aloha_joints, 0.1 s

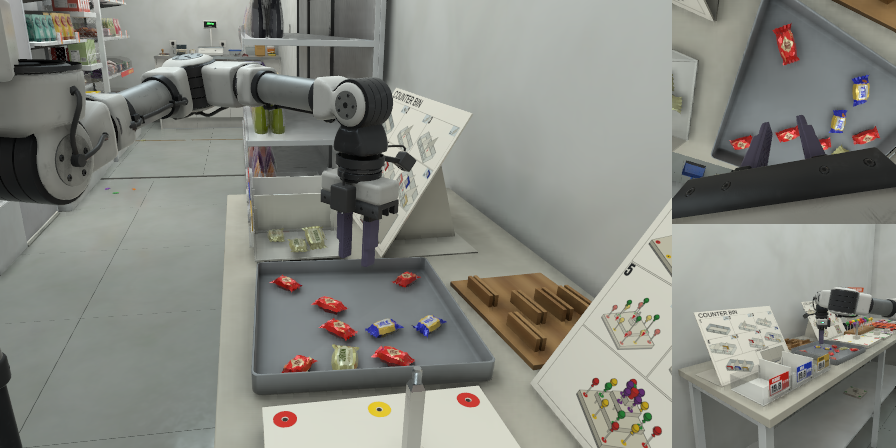R joints -51 98 86 121 81 89 90, 644 -70 930, 0 0 -100, 34 -94 -1, 35. Torso joints 619. Base. Camera 274 -707 1247, 44 83 -35, 89 -46 2
[-0.896, 1.719, 1.502, 2.118, 1.407, 1.557, 1.573, 0.32, 0.619, 0.000, 0.000, 0.000]

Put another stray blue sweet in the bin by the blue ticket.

[-0.758, 1.714, 1.522, 2.102, 1.421, 1.545, 1.584, 0.32, 0.619, 0.000, 0.000, 0.000]
